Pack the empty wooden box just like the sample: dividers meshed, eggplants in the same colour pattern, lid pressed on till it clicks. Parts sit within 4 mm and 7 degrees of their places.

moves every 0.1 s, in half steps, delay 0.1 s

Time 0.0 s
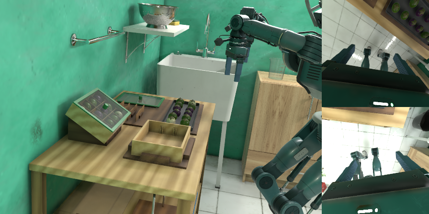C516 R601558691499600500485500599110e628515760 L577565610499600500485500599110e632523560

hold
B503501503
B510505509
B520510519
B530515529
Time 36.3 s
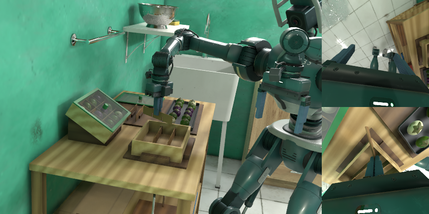C516 R505605592501600500568499573002e527537662 L584565473500600499437500578110e657526465

R510500417500464500500
R510502417500462500500
R510502414500462500500
R512502416497464500500
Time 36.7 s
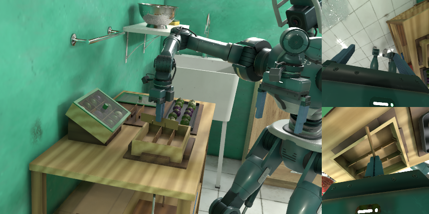C516 R508605574501600500546499589002e522534645 L584565473500600499437500578110e657526465

R511500424497466500500
R509500434500470500500
R506504448500482500500e500494448
R504508463e501496463
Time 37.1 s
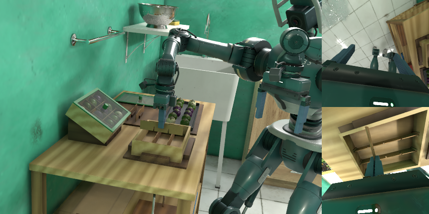C516 R510605557501600500520499598002e520535630 L584565473499600499437500578110e657526465

R501508480
R500504492
hold
hold
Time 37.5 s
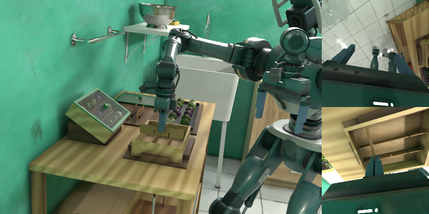C516 R510606553501600500520500598002e520534624 L584565473499600499437500578110e657526465

R501500501500498500500
R499502501
R499508501500500503500
R499512501500500503500
R500512500
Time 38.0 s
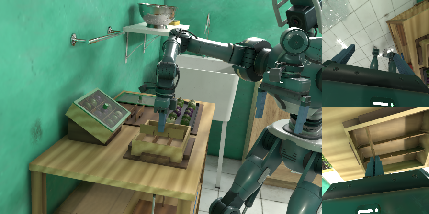C516 R510607553500600500519500598002e520535624 L584565473499600500437500578110e657526465

R500512500
R500512500
R500512500
R500510500
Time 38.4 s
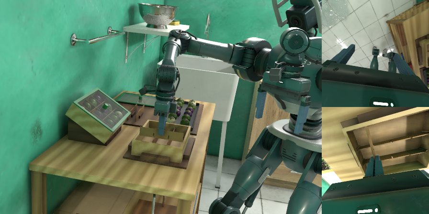C516 R510610553500600500519500598002e520536624 L584565473499600500437500578110e657526465

R500512500
R500512500
R500512500
R500512500
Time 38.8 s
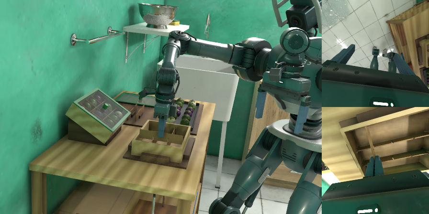C516 R510612553499600500519500598002e520537624 L584565473499600499437500578110e657526465

R500512500
R500512500
R500512500
R500512500
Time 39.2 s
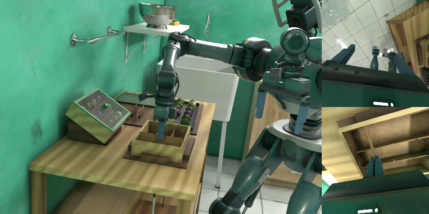C516 R510615553499600500519500598002e520538623 L584565473499600500437500578110e657526465

R500510500
R500510500
R500512500
R500512500
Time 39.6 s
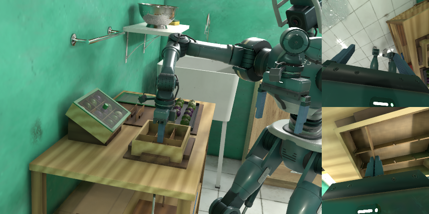C516 R510617553499600500519500598002e520539623 L584565473499600499437500578110e657526465

R500512500
R500512500
R500512500
R500512500
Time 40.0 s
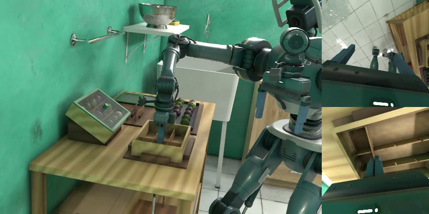C516 R510620553499600500519500598002e520541623 L584565473499600499437500578110e657526465

hold
R500500500
hold
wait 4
R500500500500500500520
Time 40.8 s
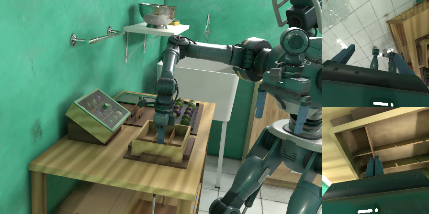C516 R510621553499600500519500598002e520541622 L584565473499600500437500578110e657526465

hold
hold
hold
hold
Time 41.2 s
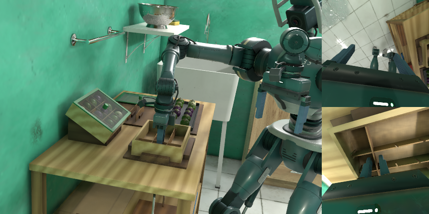C516 R510621553499600500519500598020e520541622 L584565473499600500437500578110e657526465

R500482500
R500456500
R500432506500504500500
R497420514500512500500
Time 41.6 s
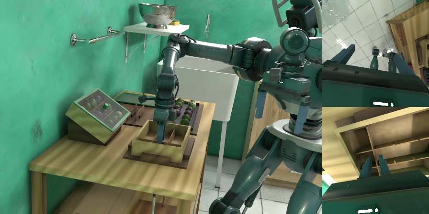C516 R510615553499600500519500598022e520539623 L584565473499600500437500578110e657526465

R492438538500524500500
R488468563500532500500
R484492580500538500500
R483498584500540500500
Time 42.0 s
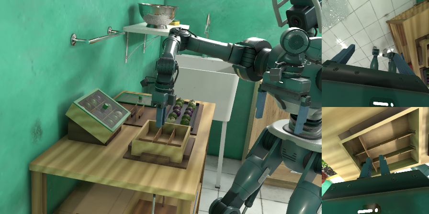C516 R508604563499600499537501593022e520534633 L584565473499600500437500578110e657526465

R484500583501538499500e513500575
R483500584501538499500e517500574
R483500584501540499500
R483500584500540500500
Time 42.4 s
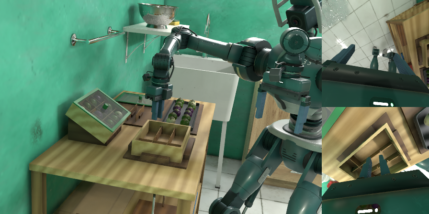C516 R505604580499600500562501579022e523534649 L584565473499600500437500578110e657526465

R483500584500540500500
R483500584500538500500
R481500583501538499500
R480500584503540500500
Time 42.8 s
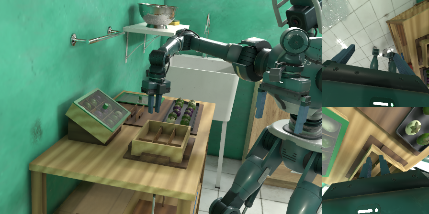C516 R501604598500600499581501558022e529538665 L584565473499600500437500578110e657526465

R477502581501540501500
R474502581500538500500
R470504580500538500500
R467506579501538499500
